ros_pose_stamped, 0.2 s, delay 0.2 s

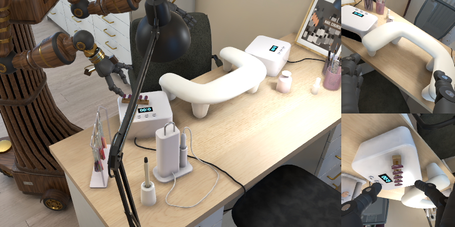R 459 -227 174, 53 4 -85, -3 100 3, 60, tips 0 -39 145, 23 102 130, 0 38 147, -23 102 130. L 668 166 240, 77 -34 -54, -26 -94 23, 126, tips 0 76 145, 23 -74 147, 0 -74 147, -23 -74 147. Camera 794 -1388 1041, -10 76 -64, 99 12 0
right_pose: {position: {x: 0.4591, y: -0.2274, z: 0.1742}, orientation: {x: -0.009, y: 0.962, z: 0.018, w: 0.274}}
right_gripper: {position: 0.0596}
right_thumb: {thumb_x: 0.0000, thumb_y: -0.0395, thumb_z: 0.1451}
right_index: {index_x: 0.0230, index_y: 0.1015, index_z: 0.1302}
right_middle: {middle_x: 0.0000, middle_y: 0.0378, middle_z: 0.1466}
right_ring: {ring_x: -0.0230, ring_y: 0.1015, ring_z: 0.1302}
left_pose: {position: {x: 0.6681, y: 0.1659, z: 0.2404}, orientation: {x: 0.875, y: -0.062, z: 0.451, w: 0.163}}
left_gripper: {position: 0.1261}
left_thumb: {thumb_x: 0.0000, thumb_y: 0.0758, thumb_z: 0.1449}
left_index: {index_x: 0.0230, index_y: -0.0741, index_z: 0.1465}
left_middle: {middle_x: 0.0000, middle_y: -0.0741, middle_z: 0.1465}
left_ring: {ring_x: -0.0230, ring_y: -0.0741, ring_z: 0.1465}

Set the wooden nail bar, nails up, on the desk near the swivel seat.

right_pose: {position: {x: 0.4802, y: -0.2249, z: 0.1390}, orientation: {x: 0.003, y: 0.961, z: 0.018, w: 0.276}}
right_gripper: {position: 0.0460}
right_thumb: {thumb_x: 0.0000, thumb_y: -0.0331, thumb_z: 0.1447}
right_index: {index_x: 0.0230, index_y: 0.1018, index_z: 0.1297}
right_middle: {middle_x: 0.0000, middle_y: 0.0297, middle_z: 0.1461}
right_ring: {ring_x: -0.0230, ring_y: 0.1018, ring_z: 0.1297}
left_pose: {position: {x: 0.6682, y: 0.1660, z: 0.2403}, orientation: {x: 0.875, y: -0.062, z: 0.451, w: 0.163}}
